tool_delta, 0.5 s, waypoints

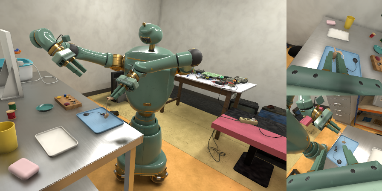R -277 201 756, 75 66 4, 0 6 -100, 50. L -118 304 734, -57 53 -63, -74 0 67, 12. Camera 445, 3 37 93, 100 -7 0

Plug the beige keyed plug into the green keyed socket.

R500500500 L499499501500499495488
